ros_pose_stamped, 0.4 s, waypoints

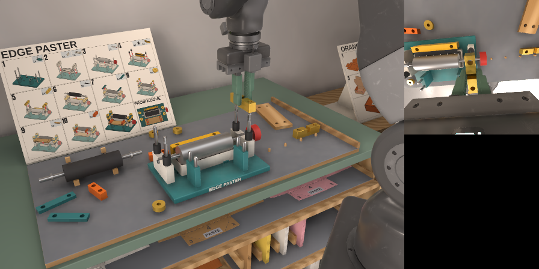R 431 -239 987, 1 0 -100, -54 -84 0, 18. Base. Camera 122 483 1319, 44 -76 -48, -87 -49 -4
pose: {position: {x: 0.4307, y: -0.2395, z: 0.9874}, orientation: {x: -0.959, y: 0.284, z: -0.003, w: 0.000}}
gripper: {position: 0.0178}
base: {forward: 0.0000, left: 0.0000, turn_left: 0.000}

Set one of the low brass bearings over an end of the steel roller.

pose: {position: {x: 0.4302, y: -0.2403, z: 0.9770}, orientation: {x: -0.959, y: 0.284, z: -0.003, w: 0.000}}
gripper: {position: 0.0000}
base: {forward: -0.0004, left: -0.0001, turn_left: 0.000}
